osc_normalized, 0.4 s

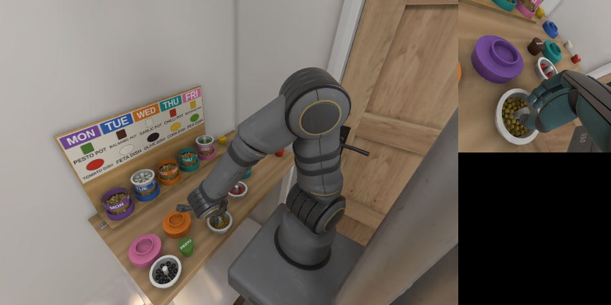R 310 65 926, 0 0 -100, 35 -94 0, 20, tips 13 23 104, 18 57 105, 3 55 105. Base. Camera 2 372 1486, 53 -62 -58, -77 -64 -2

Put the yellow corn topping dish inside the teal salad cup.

[0.003, 0.003, -0.059, 0.000, 0.000, 0.000, 0.74, 0.001, 0.023, 0.000, 0.003, -0.028, 0.000, 0.000, -0.037, 0.003, 0.000, 0.000, 0.000]
